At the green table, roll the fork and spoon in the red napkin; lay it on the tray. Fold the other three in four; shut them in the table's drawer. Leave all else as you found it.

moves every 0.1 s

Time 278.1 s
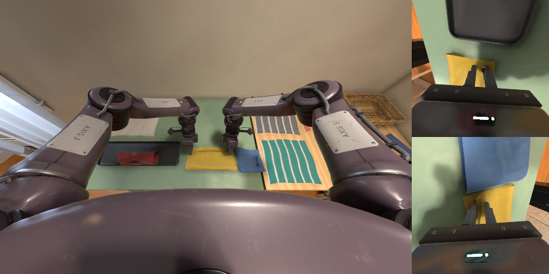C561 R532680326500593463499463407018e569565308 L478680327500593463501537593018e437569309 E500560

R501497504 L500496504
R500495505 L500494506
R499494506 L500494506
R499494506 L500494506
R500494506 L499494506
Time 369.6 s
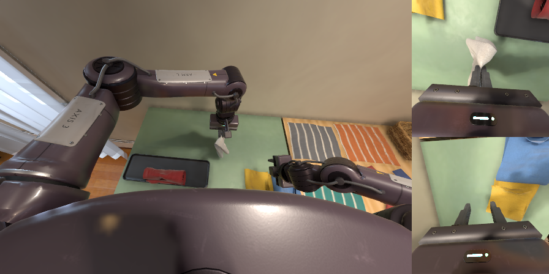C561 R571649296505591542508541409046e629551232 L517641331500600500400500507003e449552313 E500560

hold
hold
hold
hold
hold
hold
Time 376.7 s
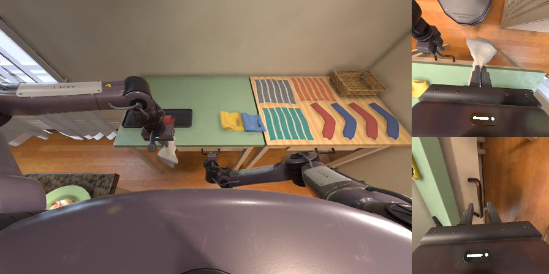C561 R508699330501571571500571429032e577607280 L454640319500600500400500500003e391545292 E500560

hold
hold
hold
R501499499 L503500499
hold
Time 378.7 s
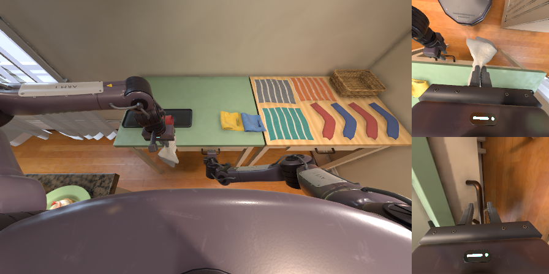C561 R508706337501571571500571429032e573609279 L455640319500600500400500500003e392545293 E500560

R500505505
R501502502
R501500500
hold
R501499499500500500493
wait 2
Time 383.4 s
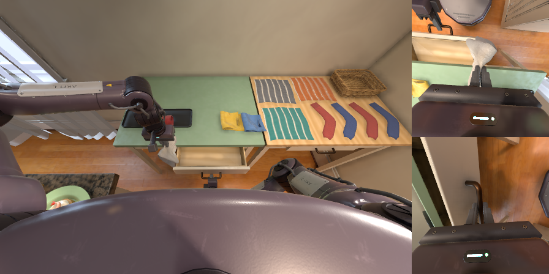C561 R508706299501570571500571430012e568612276 L455640318500600500400500500003e392545292 E500560

R500500488
hold
hold
hold
R500500489e501503494
R500500485e501505491
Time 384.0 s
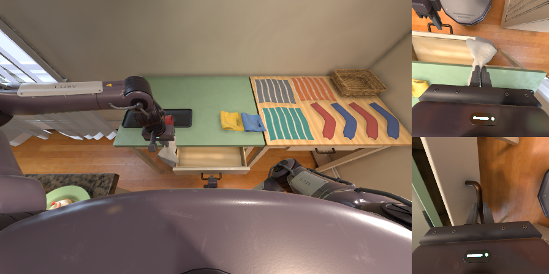C561 R508706297501570571500571430012e568612275 L455640318500600500400500500003e392545292 E500560

R500500480e500506490
R501500477e499507488
R501499475e499508485
R501499474e499508484
R501499475e499508484
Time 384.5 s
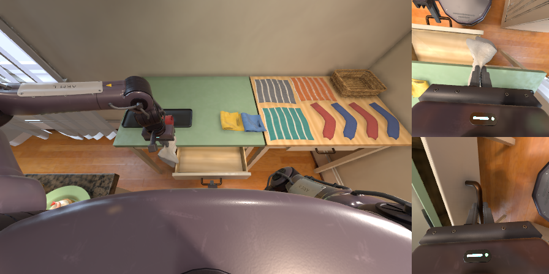C561 R508706289501570571501571430012e567616269 L455640318500600500400500500003e392545292 E500560

R501499476e499507484
R501499480e500505486
R501499484e500504490
R501499488e501502494
hold
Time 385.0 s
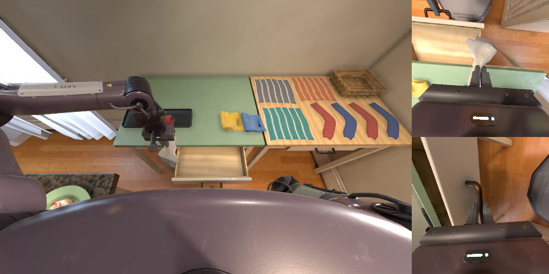C561 R508706284501570571501571430012e566619263 L455640319500600500400500500003e392545292 E500560

hold
hold
hold
R501499490
R501499487e501503492
R501499483e501505488
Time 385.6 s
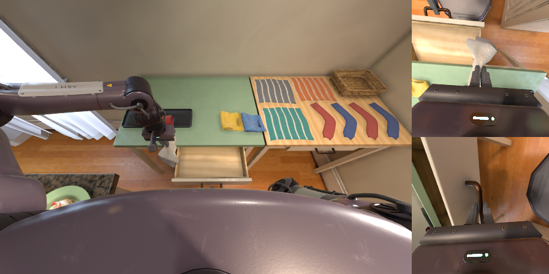C561 R508706282501570571501571430012e566619261 L455640318500600500400500500003e392545292 E500560

R501499481e500504488
R501499482e500503489
R501499485e501503490
hold
R501499491
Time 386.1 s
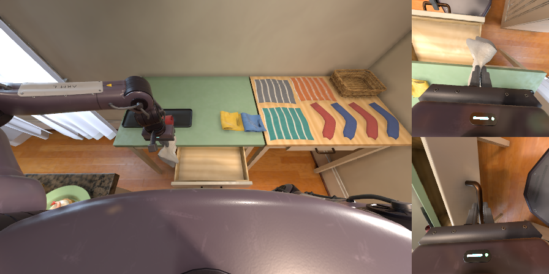C561 R508706278501571571500571429012e566621257 L455640319500600500400500500003e392545292 E500560

hold
hold
R501499494499500500510
R501499495499500500518e503501495
R501499496e505501493
R501499497e504500495
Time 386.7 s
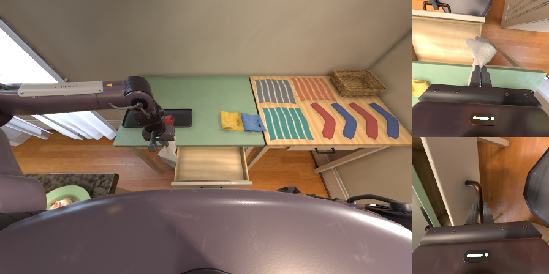C561 R508706279501571571501571429012e567621256 L455640319500600500400500500003e392545293 E500560

hold
hold
R501498498498500500500 L502500499
R501495496495500500500e512498501 L503500499
R502492494491500500500 L505500499
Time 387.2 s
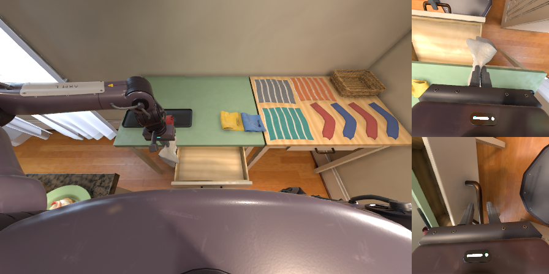C560 R508705277501575566501566425030e570620255 L456640319500600500400500500003e392545293 E500560

R503489492489500500500 L507501498
R503486493490500500500 L508501498
R504484495491501501503 L509502498e506497506
R508481497493501501500 L510502498e508497507
R513478499496502501504 L510502498e509501507
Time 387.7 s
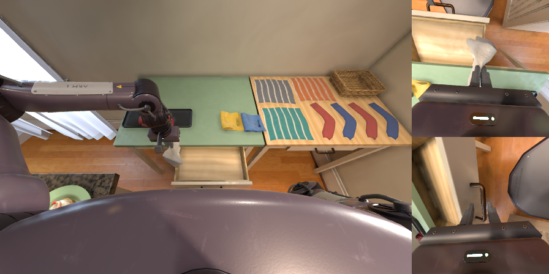C560 R511696274501585552499552415034e580616259 L460641318500600500400500500003e395545296 E500560

R521475501497504502500 L512503498
R528472502497505503500 L514504498
R533471502497506504500e537481497 L516504498
R536469504498508505504e543478485 L517505498
R537469505498509505500e543473483 L517505498
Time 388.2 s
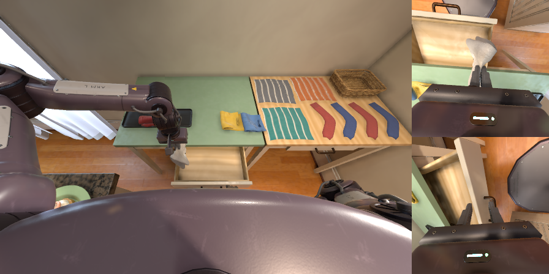C560 R528680276500588547485546413038e598607258 L468644318500600500400500500003e402547301 E500560

R535470506498510505500e541467487 L517505498
R529474507498510505500 L516506499
R523477507497510504504 L515507498
R517481509497509504500 L513507498
R512484511497509505500e526465477 L511506499
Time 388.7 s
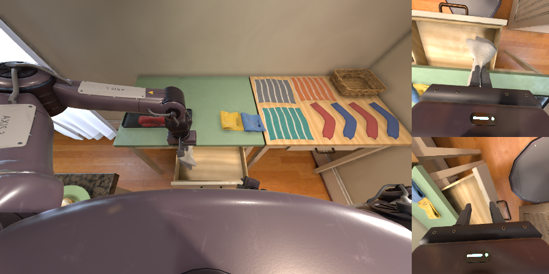C560 R541667281500591542465540415042e617588251 L476648317500600500400500500003e409550305 E500560

R508487511497508504500e520472474 L509506498
R506490509498506503500e512480479 L507505498
R503492509498505503500 L505504498
R502493509498505503500 L504503499
R504494509498505502500 L505504499
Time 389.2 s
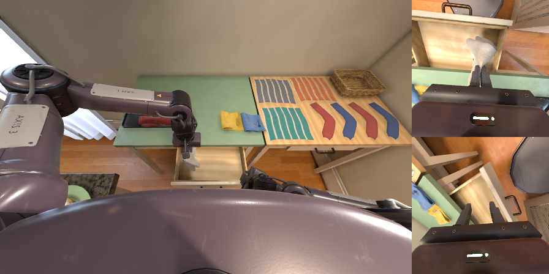C560 R544662288500592539453534419042e624578240 L480651317500600500400500500003e413552307 E500560

R504493511498506502503e493516486 L506504499
R506493514498507502500e487528484 L506505498
R507493516497507502500e482535488 L506505498
R507493517497508503500e479534497 L506505499
R506493519497508503500e480529510 L506506499
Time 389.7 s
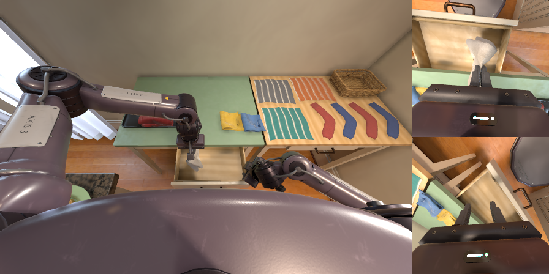C560 R548658297499594534440527425045e617591235 L484654317500600500400500500003e417554309 E500560

R506492523497509502500e483524526 L507507498
R506491527497510503500e489510537 L508508499
R505492529497511503503e500491546 L508509499
R505492530496512503500e505478550 L507509499
R506492532496512503500e503476545 L507510498
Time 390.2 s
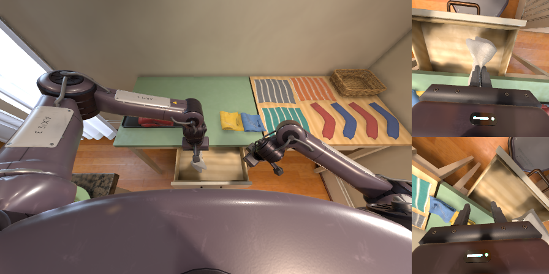C561 R551654313500596528425519437048e614591254 L489659316500600500400500500003e422558310 E500560

R504493533496513503500e499480539 L506511498
R502494534496513503500e494484536 L505511498
R498496535496513503500e489488535 L504513499
R494500536496513503500e484491535 L502514499
R488503537495513503500e478493537 L502515499
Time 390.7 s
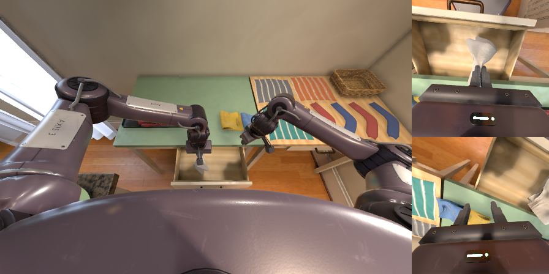C561 R551653333500598520410509457048e610583274 L491667316500600500400500500003e426562310 E500560

R483504538495514503500e473492539 L502516499e503518497
R480505538495514502500e469487540 L501517499e502520496
R478506537495514502500e466484539 L501518499
R478506536496513501500e463482537 L501516499
R479506533496512501500e459481534 L501515498
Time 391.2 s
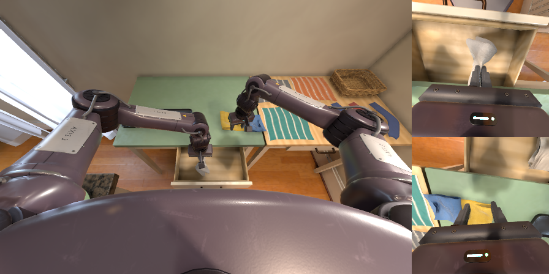C561 R540657354501600510402502481048e593575295 L493676316500600500400500500003e429570308 E500560

R480505529496510501500e459482528 L501513499
R482504525497509500500e460488522 L501511499e503511496
R487503518499507500500e467496514 L500508499e500513496
R491502510499504500500 L500505499e500510496
R496501504 L500502499e500506498
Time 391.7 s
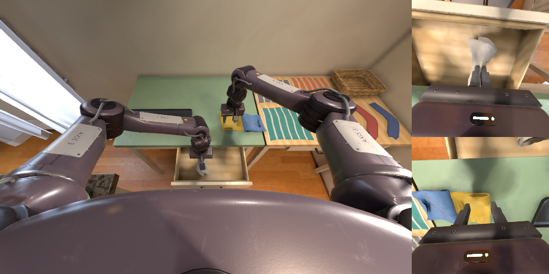C561 R533659365501600504400501494048e576570305 L494682316500600500400500500003e430576306 E500560

hold
hold
R500499499
hold
hold
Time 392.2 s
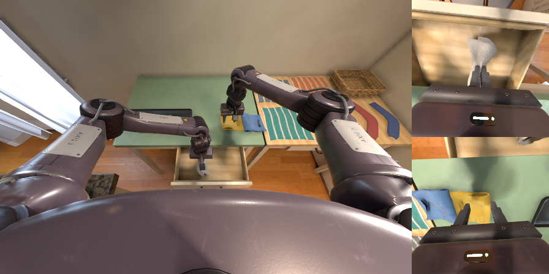C561 R532659366501600505400501494048e575570306 L493682315500600500400500500003e430576306 E500560

hold
R499499498
R499499497 L499499499
hold
hold
hold
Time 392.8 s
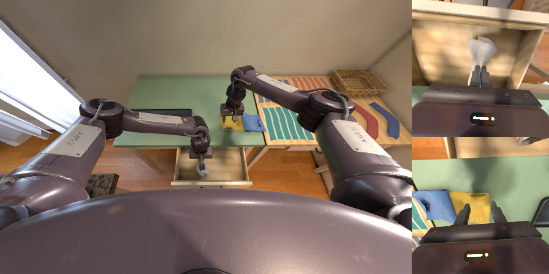C561 R532659365501600505400501494048e575570306 L493682316500600500400500500003e429576306 E500560

L497502499
L493505499
L490508499
L488509499
L486510499
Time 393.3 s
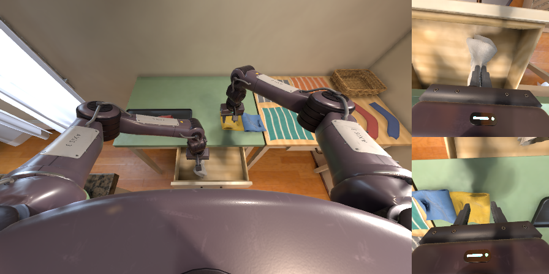C561 R532659365501600505400501494048e575570306 L489686316500600500400500500003e427577305 E500560

L486511499
L485512499
L484512499
L484512499
L485513499
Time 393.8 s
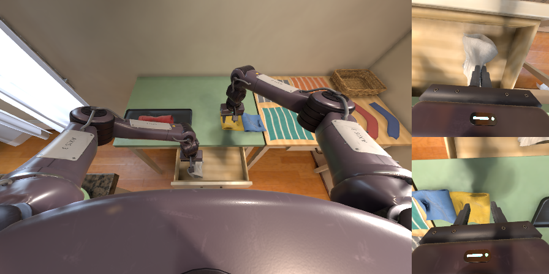C561 R532659365501600505400501494048e575570306 L480693316500600500400500500003e422579303 E500560

L487513499e497502498
L488513499
L488513500
L488514499
L490514498
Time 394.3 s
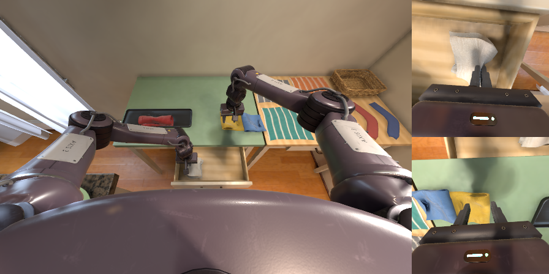C561 R532659365501600505400501494048e575570306 L474701316500600500400500500003e419582301 E500560

L492513499
L493512499
L493513499
L494513499
L495512499
